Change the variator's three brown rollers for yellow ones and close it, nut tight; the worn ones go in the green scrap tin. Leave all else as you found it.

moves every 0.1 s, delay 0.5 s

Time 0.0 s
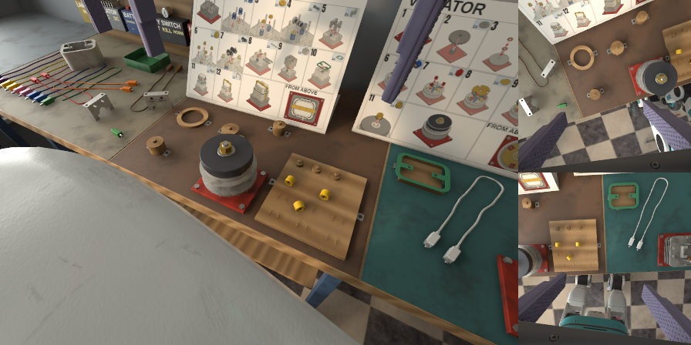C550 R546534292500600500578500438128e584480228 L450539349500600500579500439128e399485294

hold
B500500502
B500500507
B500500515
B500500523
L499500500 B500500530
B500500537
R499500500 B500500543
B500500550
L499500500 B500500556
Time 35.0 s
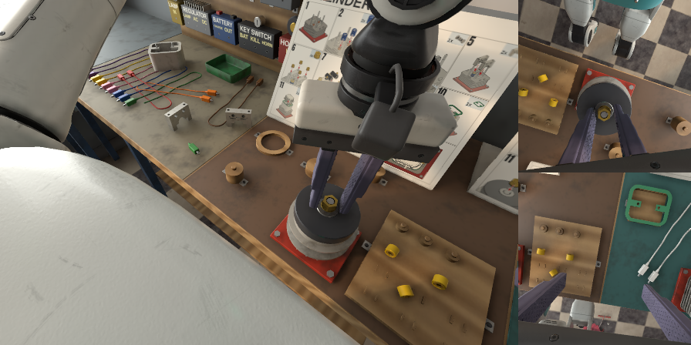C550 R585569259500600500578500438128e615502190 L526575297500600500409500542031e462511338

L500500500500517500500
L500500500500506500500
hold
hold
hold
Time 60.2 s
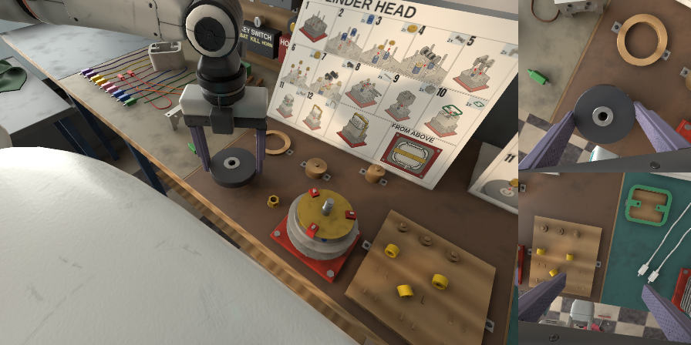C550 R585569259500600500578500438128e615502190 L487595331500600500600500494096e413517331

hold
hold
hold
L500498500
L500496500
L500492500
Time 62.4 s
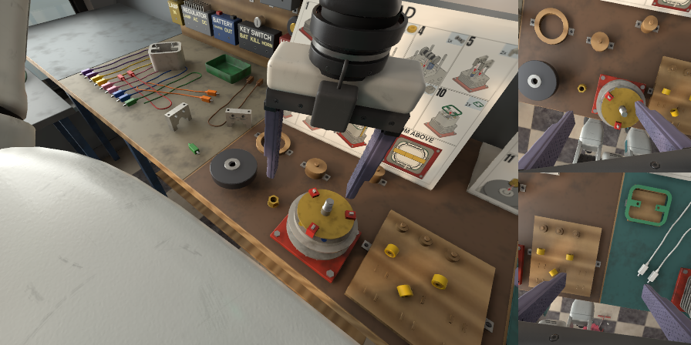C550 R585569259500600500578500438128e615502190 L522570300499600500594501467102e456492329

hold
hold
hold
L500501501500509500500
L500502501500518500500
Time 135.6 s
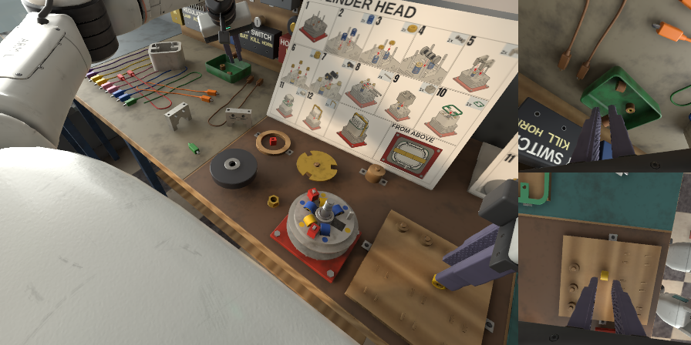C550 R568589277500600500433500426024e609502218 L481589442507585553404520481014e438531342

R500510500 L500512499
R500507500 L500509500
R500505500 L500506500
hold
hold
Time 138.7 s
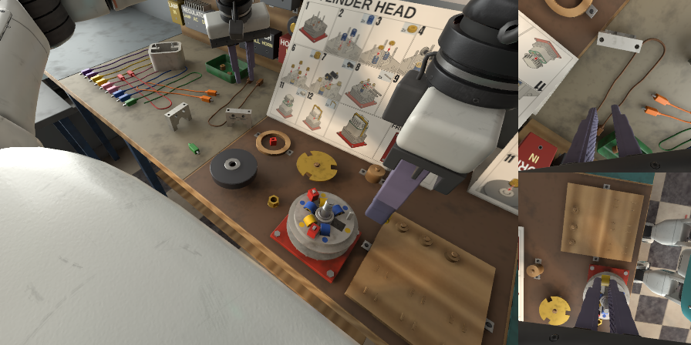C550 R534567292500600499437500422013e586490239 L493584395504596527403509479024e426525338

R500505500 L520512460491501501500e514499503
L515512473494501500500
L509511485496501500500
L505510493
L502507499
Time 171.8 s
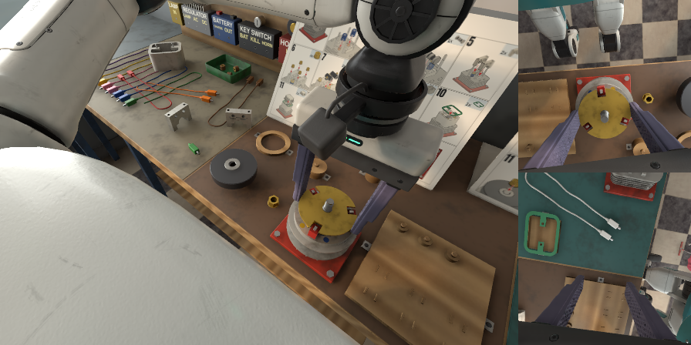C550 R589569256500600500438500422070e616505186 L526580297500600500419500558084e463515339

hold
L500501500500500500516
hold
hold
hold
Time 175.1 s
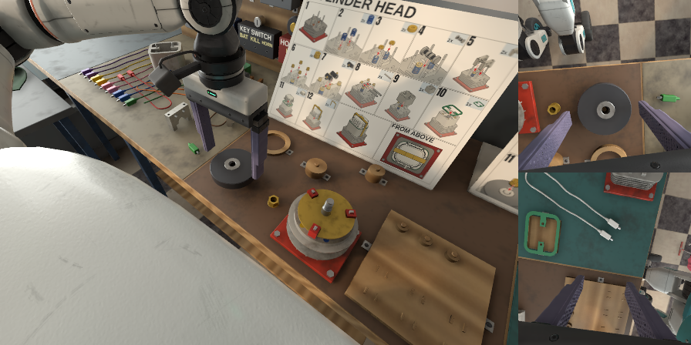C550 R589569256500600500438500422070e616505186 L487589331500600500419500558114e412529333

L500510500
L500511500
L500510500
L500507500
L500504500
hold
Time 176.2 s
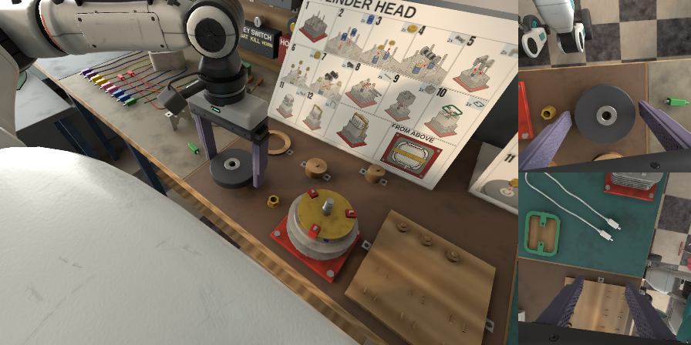C550 R589569256500600500438500422070e616505186 L487595331500600500418500558114e412531333

hold
hold
L500500500500500500493
L500500500500500500504
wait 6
L500498500
L500496500
L500492500
L500488500
L504483497
L509479492
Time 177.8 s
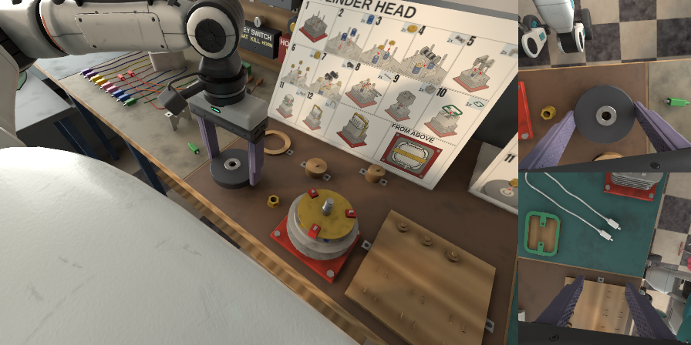C550 R589569256500600500438500422070e616505186 L487595331500600500418500558096e412531333

L518474485e520485509
L527469477e532477511
L534468470
L539471466
L542475463
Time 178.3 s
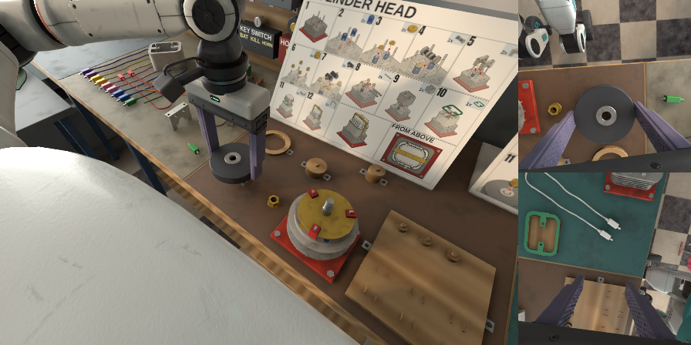C550 R589569256500600500438500422070e616505186 L489588329500600500418500558096e415529334

L543479462e555476501
L541485464500501499500e551479497
L537492468e547485494
L528500475e535492495
L519506484e523498496
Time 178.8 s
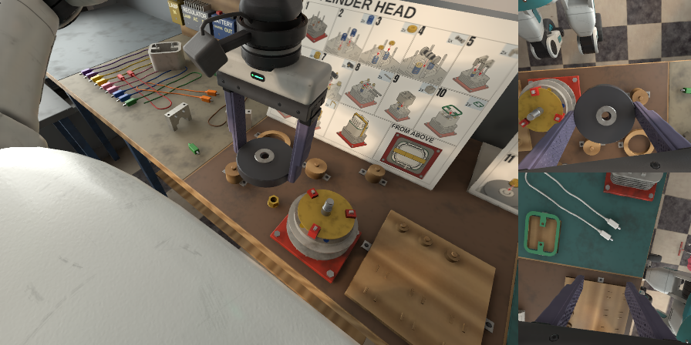C550 R589569256500600500438500422070e616505186 L505574315499600500418499558096e433519339

L509509492e510502499
L502509498
L500507500
L500504500
L500502500
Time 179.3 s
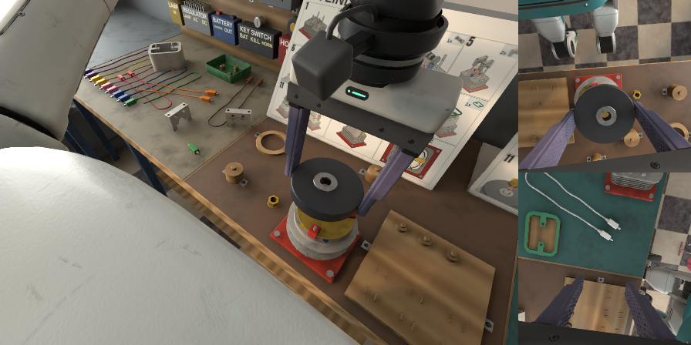C550 R589569256500600500438500422070e616505187 L525569298500600501419499558096e462509337

hold
hold
hold
hold
L500501501
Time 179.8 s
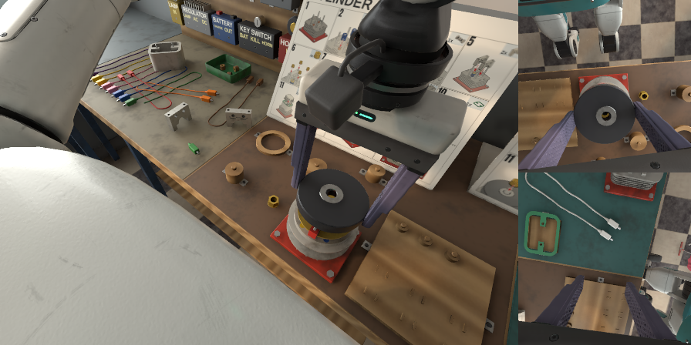C550 R589569256500600500438500422070e616505186 L526573297500600500419500558096e463511337

L500502501
L500504500
L501505500
L501506500
L501505500
L500504499
L500503499
L500502500
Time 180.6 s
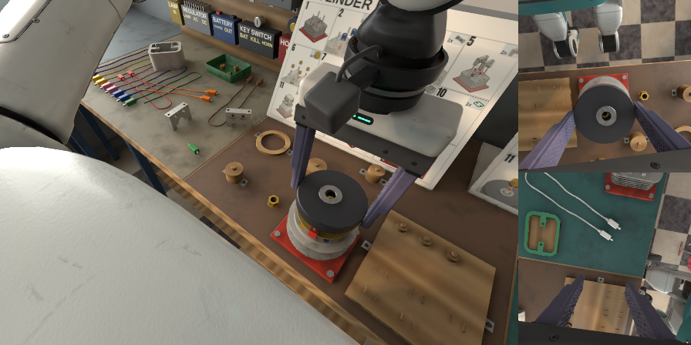C550 R589569256500600500438500422070e616505186 L526574297500600500419500558096e463512338

L500502500
L500502500
L500502500
L499503501
L499504501
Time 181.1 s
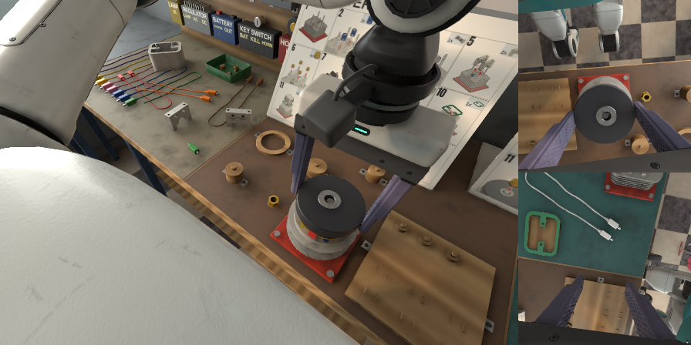C550 R589569256500600500438500422070e616505186 L526577297500600500419500558096e463513338

L499504500
L500505500
L500506500
L500506500
L500504500
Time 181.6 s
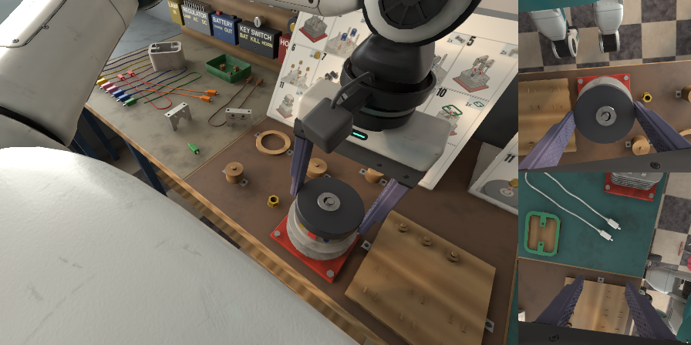C550 R589569256500600500438500422070e616505186 L526578297500600500419500558096e463514338

hold
hold
hold
L500500500499500500514
hold
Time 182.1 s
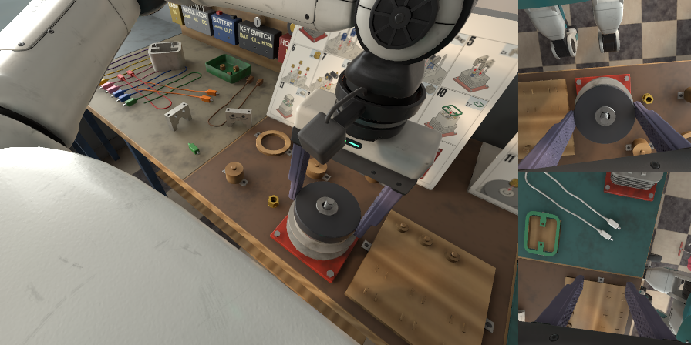C550 R589569256500600500438500422070e616505186 L526581297500600500419500558096e463515339

hold
hold
hold
hold
L500499500
L500497500
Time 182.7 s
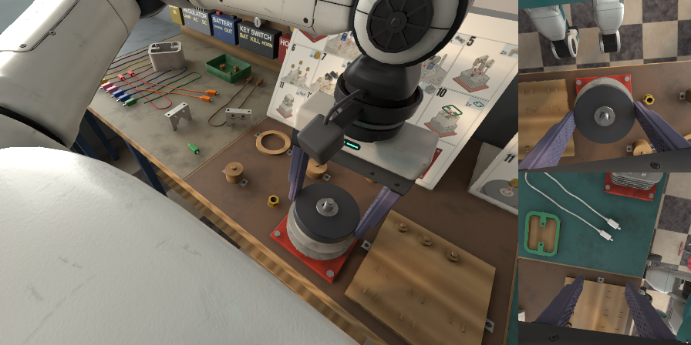C550 R589569256500600500438500422070e616505186 L526581297500600500419500558102e463515339

L500492500
L500488500
L500483500
L500478500e498486496
L498480501500494500460
L496488504500484500460
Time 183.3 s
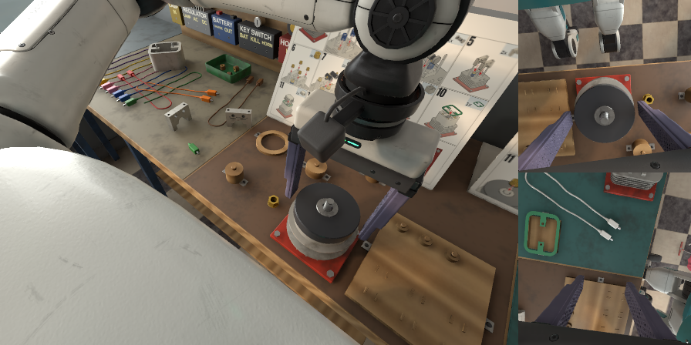C550 R589569256500600500438500422070e616505186 L526580297500600500419500558110e463515339

L493494507500472500460
L490496510500460500500
L488497511500452500460e481490498
L487499511500450500460e480489497
L487500511500450500500e481492497
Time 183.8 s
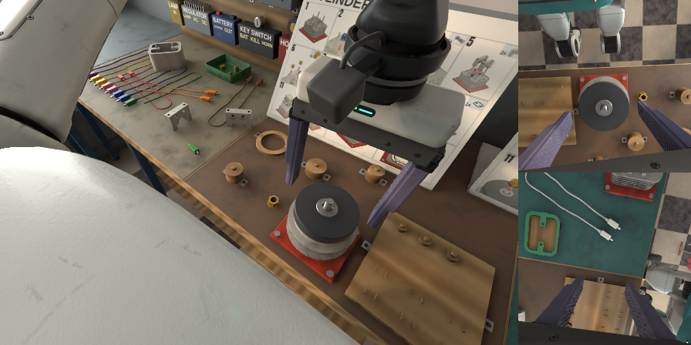C550 R589569257500600500438500422070e616505187 L525571298500600500413500549110e461510337

L487501512500450501500e481494498
L487501512500450501500e482494497
L488502511500450500500e482495497
L488504511500450500500e482496497
L488505511500450500500e483497497
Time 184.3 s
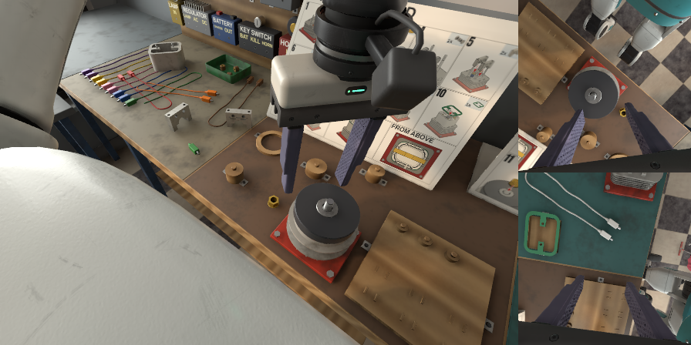C550 R589569256500600500438500422070e616505186 L519570304501600500406501466047e451505337

L488506511500450500500e484498497
L489507510500450500500e485498497
L491509509500455500500e488499498
L493511507500465500500e492501499
L495519505500478500500e496505501
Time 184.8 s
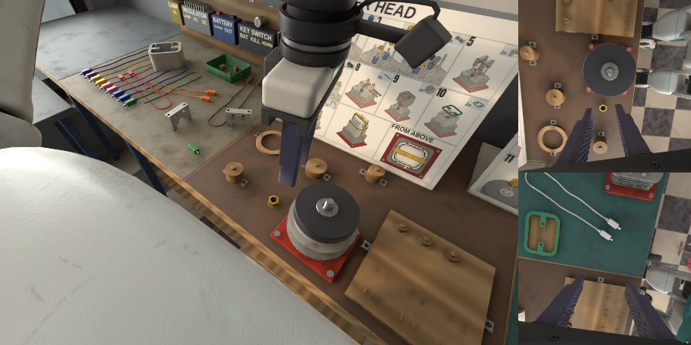C550 R589569256500600500438500422070e616505186 L512571310500600500473500404036e441503335

L498533502500491500500
L499538500
L500533500
L500524499
L500515499
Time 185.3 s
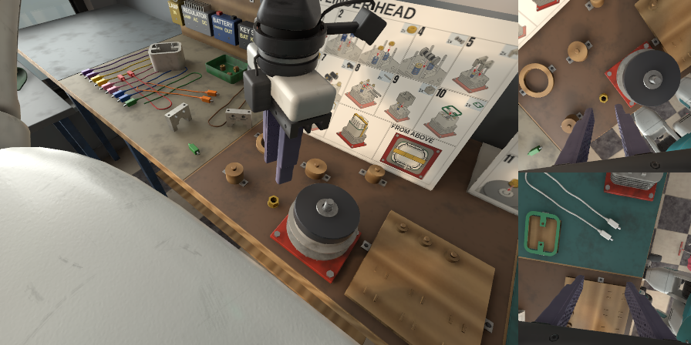C550 R589570256500600500438500422070e616505187 L507578314500600500543500410036e435504334

L500508500
hold
hold
hold
L501502500500501500495
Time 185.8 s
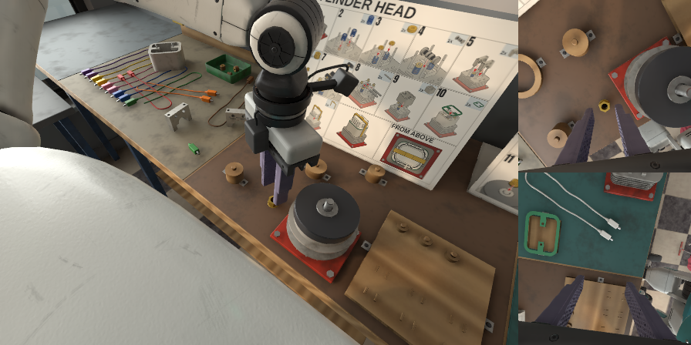C550 R589569256500600500438500422070e616505186 L507593314500600500544500410036e437510337

L501505500
L500509500
L500511500e503501501
L500512500
L500510500500501500500
L500508500
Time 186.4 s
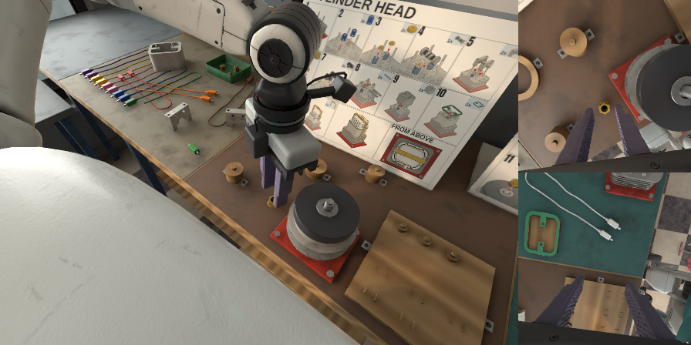C550 R589569256500600500438500422070e616505186 L507595314500600500543500410033e438511338

L500504500
L500502500
hold
L500500500500500500478
hold
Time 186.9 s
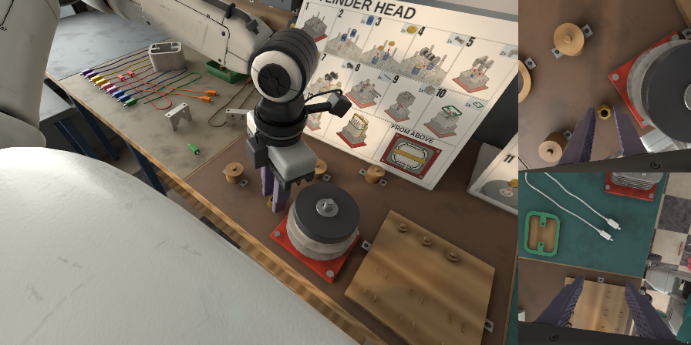C550 R589570256500600500438500422070e616505186 L507601314500600500542500409031e439512338

hold
hold
hold
hold
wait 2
L500497500
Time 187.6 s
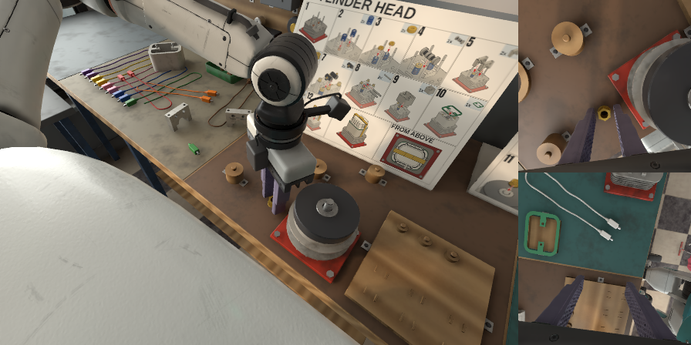C550 R589570256500600500438500422070e616505186 L507601314500600500543500410023e439513339

L500494500
L500489500
L500485500
L500479500
L500474500500498500500
L501473499500490500500
L503474498500480500500e500484493
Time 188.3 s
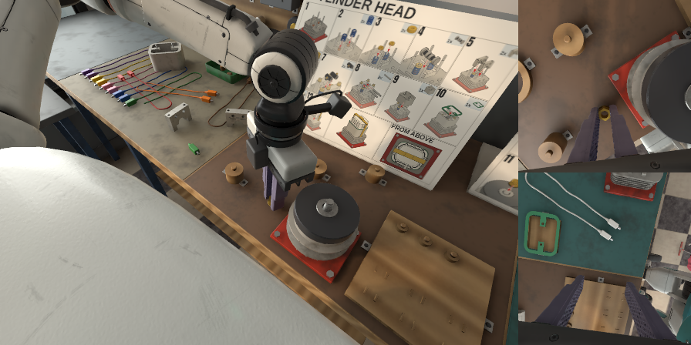C550 R589570256500600500438500422070e616505186 L507599314500600500542500409018e439512338

L505471496500468501500e504479491
L508467492499458501500e507475489
L513467488500454500500
L517471484500454500500
L521478480500454500500
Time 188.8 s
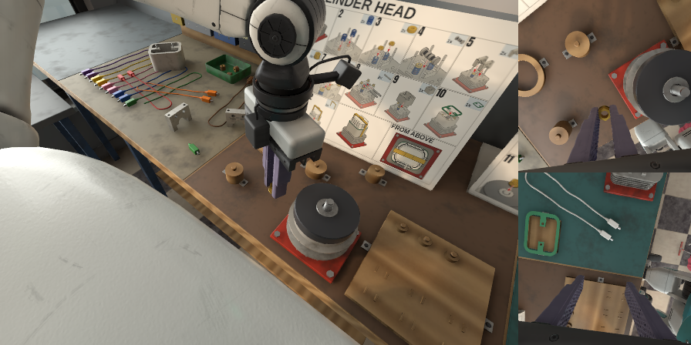C550 R589570256500600500438500422070e616505186 L508587314501600500552500415018e437506336

L524486478500453500500e526473483
L524495478500453499500e527474481
L522501480500455499500e524479482
L516505485499463499500e518486486
L510507491499473499500e511491490
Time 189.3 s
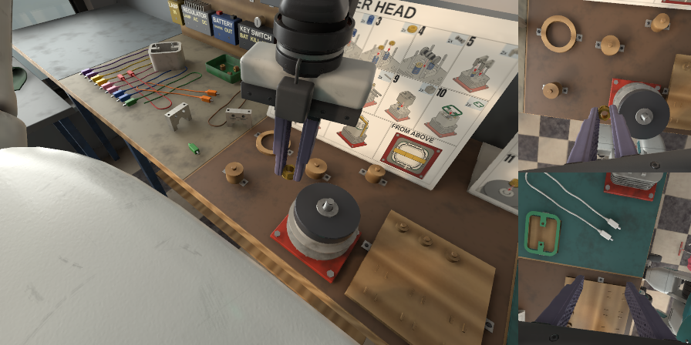C550 R589569256500600500438500422070e616505187 L514570308500600500597500477018e445492329

L504507496500486499500e506496496
L501506499e503500500
L500504500
L500501500500500500500
L500500500
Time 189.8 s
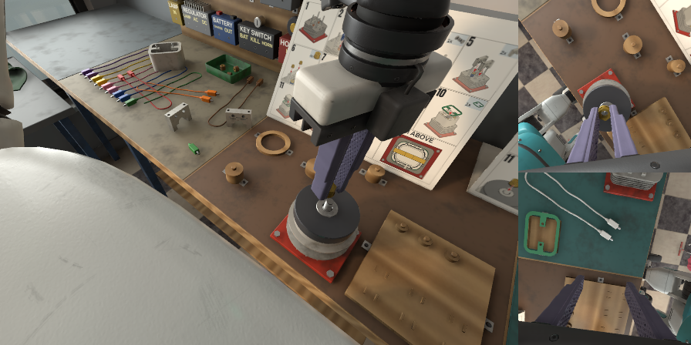C550 R589570256500600500438500422070e616505187 L525569298500600500585500552018e457482320

hold
hold
hold
L500501500
L500504501
L500506501
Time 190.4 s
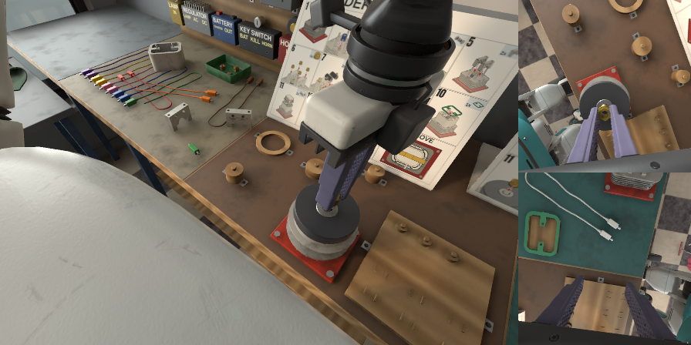C550 R589570256500600500438500422070e616505186 L526571297500600500581500559018e458482320

L500506500
L500506500
L500506500
L500505500
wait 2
L500503501500518500500
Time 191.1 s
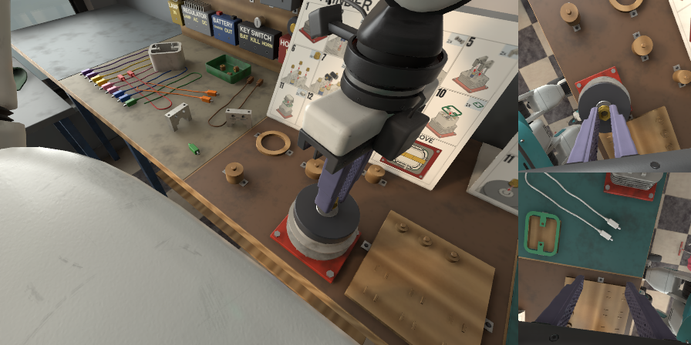C550 R589570256500600500438500422070e616505186 L526574297500600500581500559018e459482321

L500503501500537500500
L500503501500549500500e500516513
L500503501500555500500
L500503501500558500500e501518513
L500503501500558500500
L500503501500558500500
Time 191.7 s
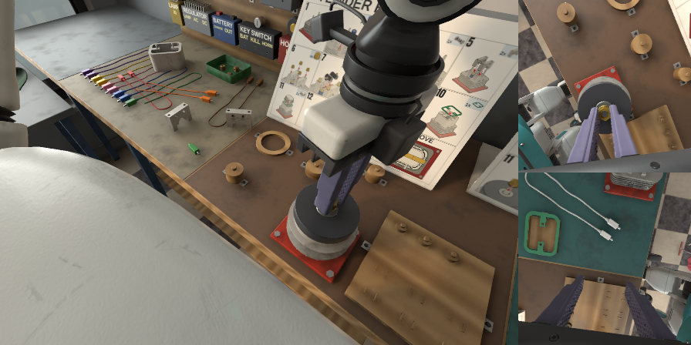C550 R589570257500600500438500422070e616505187 L526575297500600500590500543018e459485324

L500503501500558500500e503516510
L500503501500557500500
L500503501500557500500
L500503501500558500500e503515507
L500503501500558500500
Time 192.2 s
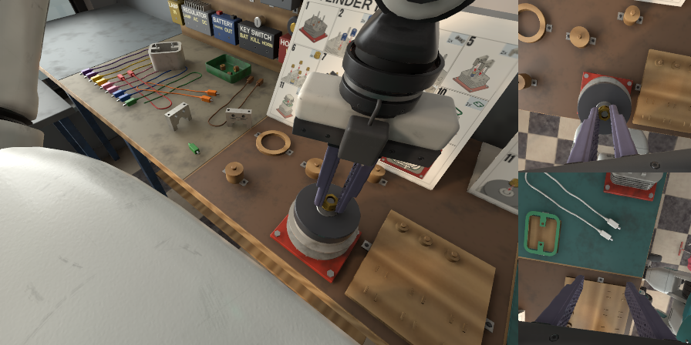C550 R589569257500600500438500422070e616505187 L526574297500600500584500445018e459495330

L500503501501558500500
L500503501501558500500e504514506
L500503501500558500500
L500503501500558500500
L500503501500557500500e503513504
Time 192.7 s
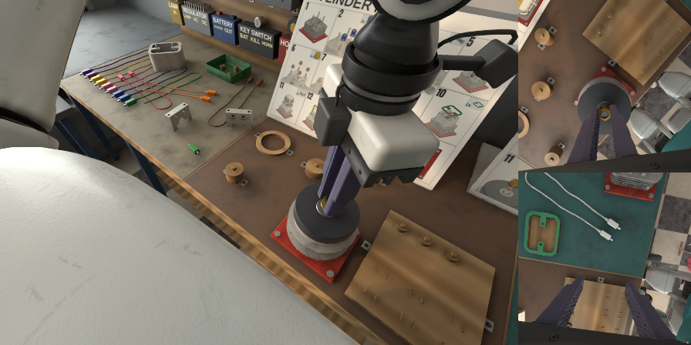C550 R589569256500600500438500422070e616505187 L526575297500600500492500400018e460502334

L500502501501557500500
L500502501501558500500
L500502501500558500500e503511503
L500502501500558500500
L500502501500558500500
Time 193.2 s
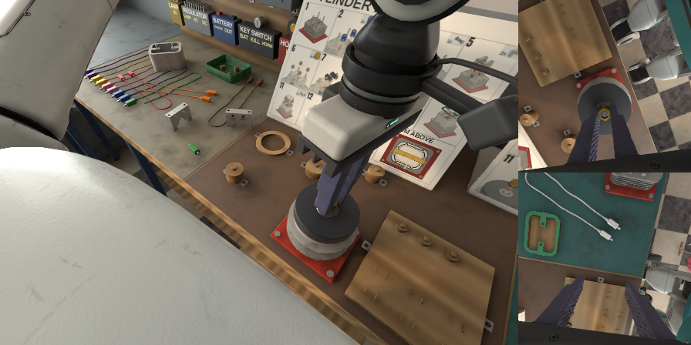C550 R589570256500600500438500422070e616505187 L526575297500600499409500459018e462510337

L500502501500558500500e502512503
L500502501500557500500
L500502501500555500500
L500502501500550500513e502510502
L500502501500534500500
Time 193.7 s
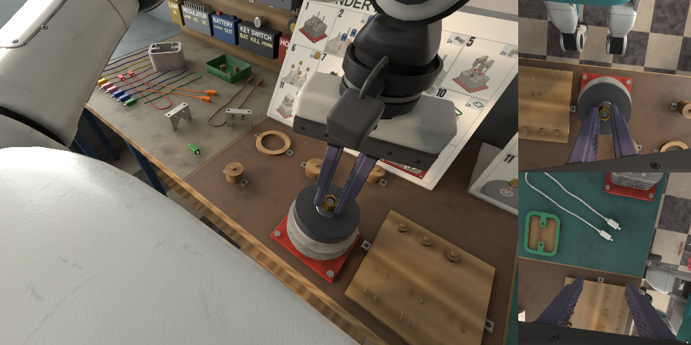C550 R589569257500600500438500422070e616505187 L526575297500600500420500561018e464516339

L500502501500518500500
hold
L500502500500502500500
hold
hold
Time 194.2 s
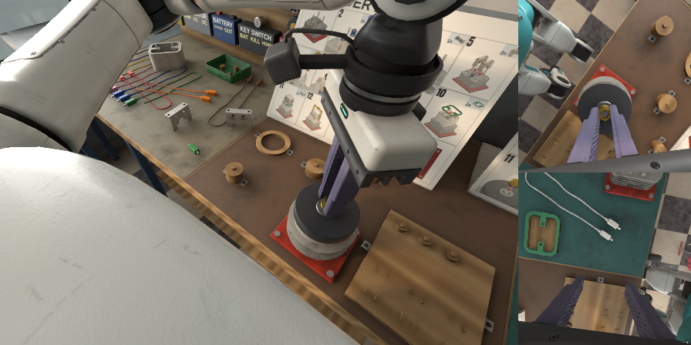C550 R589569257500600500438500422070e616505187 L526575297500600500505500600018e465521340

hold
hold
L500500500500481500500
L500500500500461500500
L500500500500450500500e497489498
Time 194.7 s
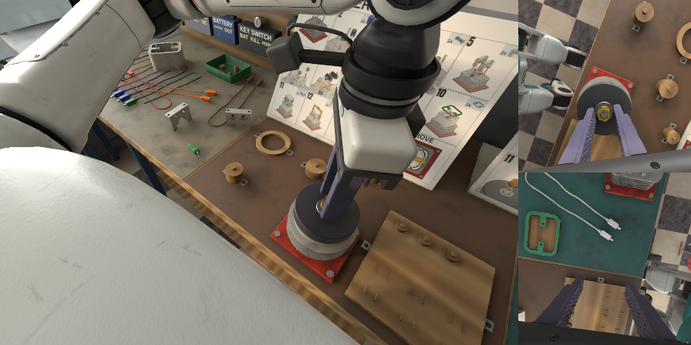C550 R589569256500600500438500422070e616505186 L526576297500600500515500599031e465522340

L500499500500444500500
L500499500500441500500
L500500500500441500500e496486497
L500500501500441500500
L500500501500441500500
L500500500500441500500e497488497
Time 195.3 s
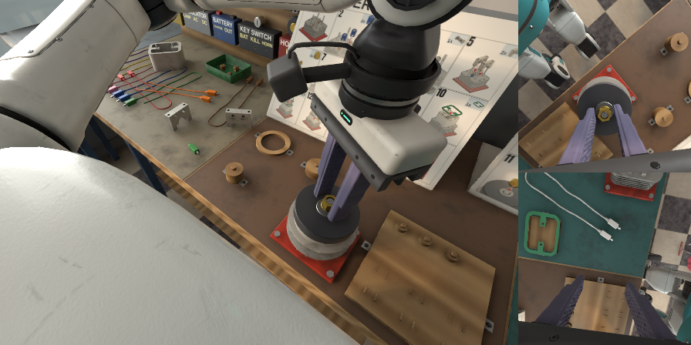C550 R589569256500600500438500422070e616505186 L526575297500600500448500585031e464518339

L500500500500441500500
L500500499500441500500e497486495
L500500500500441500500
L500500500500441500500
L500500500500441500500e497486495
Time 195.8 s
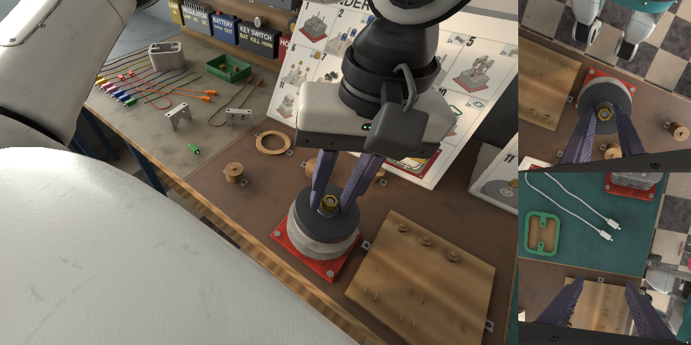C550 R589569256500600500438500422070e616505186 L526576297500600500400500491031e462511338

L500500500500441500500
L500500500500441500500e497484493
L500500500499441500500
L500500500500441500500e497484492
L500500500500441500500
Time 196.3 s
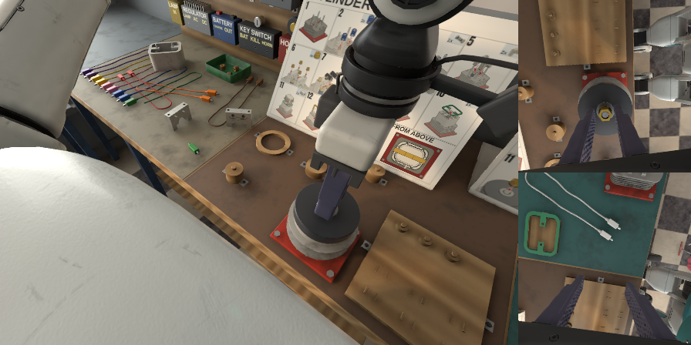C550 R589569256500600500438500422070e616505186 L526575297500600500463500407031e461504335

L500500500500441500500e498484490
L500500500500441500500
L500500500500441500500e498483488
L500500500500443500500
L500500500500449500478
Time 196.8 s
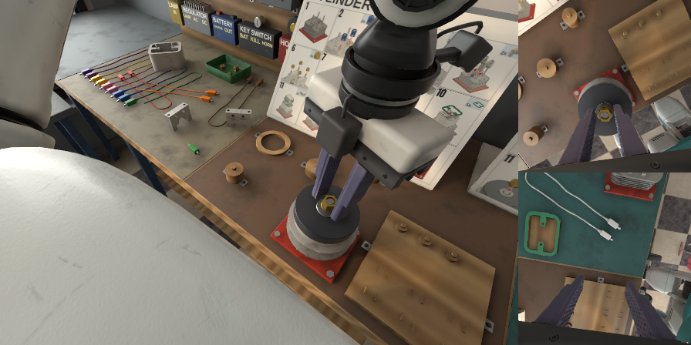C550 R589569256500600500438500422070e616505186 L526576297500600500558500419031e460498332

L500500500500466500500e498489492
L499500500500483499500
hold
L500500500500499500500
hold
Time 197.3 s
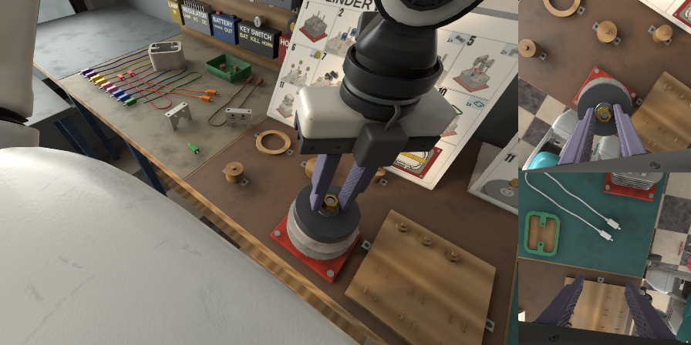C550 R589569256500600500438500422070e616505187 L526575297500600500598500522031e459487325

hold
hold
hold
L500500500500517500500
L500500500500536500500
L500500500500547500500e501513511
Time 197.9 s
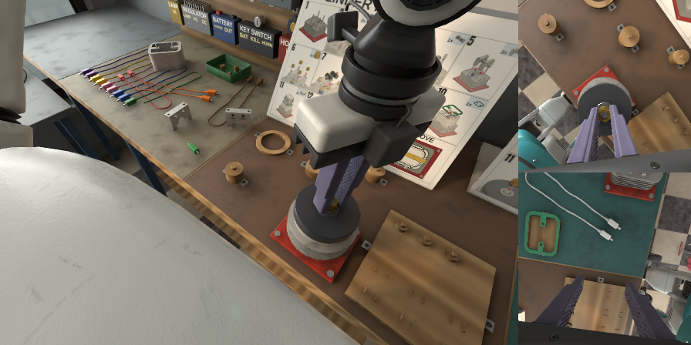C550 R589569256500600500438500422070e616505186 L526575297500600500593500537018e459485323

L500500500500552500500
L500500500500554500500
L500500500500555501500e502515510
L500500500500555501500
L500500500500554500500e502513507
L499500500500554500500
